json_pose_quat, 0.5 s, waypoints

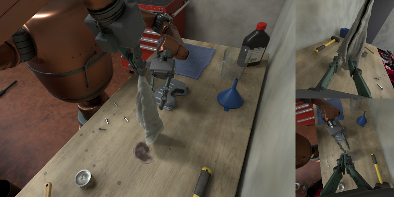R 560 -210 1251, 1 35 -94, 100 -3 0, 1. L 566 -145 1048, 20 -92 -35, -98 -21 0, 29. Camera 777 -535 1533, -37 59 -72, 89 44 -10
{"right": {"position": [0.560, -0.210, 1.251], "rotation": [0.124, -0.707, -0.685, -0.126], "gripper": 0.001}, "left": {"position": [0.566, -0.145, 1.048], "rotation": [0.360, 0.637, -0.516, 0.445], "gripper": 0.029}}

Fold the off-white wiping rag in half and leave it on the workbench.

{"left": {"position": [0.565, -0.146, 1.049], "gripper": 0.000}}
